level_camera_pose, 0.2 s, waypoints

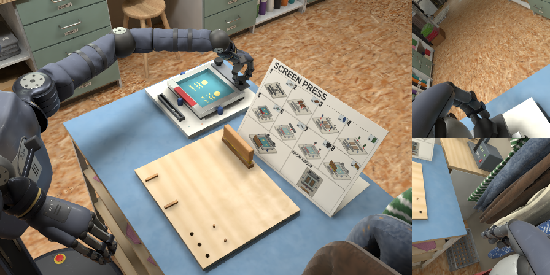R -235 734 425, 0 100 0, 99 0 -15, 96, tips 15 -12 123, 21 106 124, 4 106 125, -13 107 122, -28 104 102. L 132 988 1239, 0 100 0, -78 0 -63, 30, tips 16 -23 125, 24 -68 126, 6 -68 126, -10 -40 66, -22 -39 60. Base. Camera 1933, 0 72 69, 100 0 0
R441684356500600500599500485096t500500500i500500500m500500500r500500500l500500500 L533747560500600500422500437030t500500500i500500500m500500500r500500500l500500500 B500500500

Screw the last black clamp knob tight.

L533747560500600500405500469013t500479495i499510498m500507497r500500498l501500498
